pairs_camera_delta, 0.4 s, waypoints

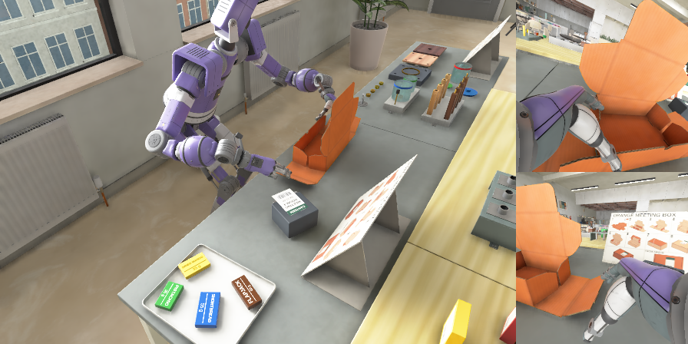R 69 0 1371, 47 37 80, 82 13 -55, 96, tips 15 -9 124, 24 102 125, 6 102 126, -10 40 66. L 327 -230 1628, -37 92 -15, -87 -28 41, 96, tips 16 12 122, 23 -95 127, 6 -107 125, -10 -40 66. Base. Camera 925, -3 -78 -62

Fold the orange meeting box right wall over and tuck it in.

R: position x=-3 y=+11 z=+1 rotation rx=+1.1 ry=+2.0 rz=+2.3 grip=-1 thumb thumb_x=+0 thumb_y=+0 thumb_z=+1 index index_x=-1 index_y=+0 index_z=+0 middle middle_x=+0 middle_y=+0 middle_z=+0 ring ring_x=+0 ring_y=+0 ring_z=+0 | L: position x=+0 y=+3 z=+2 rotation rx=+0.4 ry=-0.1 rz=+0.3 thumb thumb_x=-3 thumb_y=+3 thumb_z=-2 index index_x=-2 index_y=-2 index_z=-1 middle middle_x=+0 middle_y=+0 middle_z=+0 ring ring_x=+0 ring_y=+0 ring_z=+0 | base forward=+0 left=+0 turn_left=+0.0
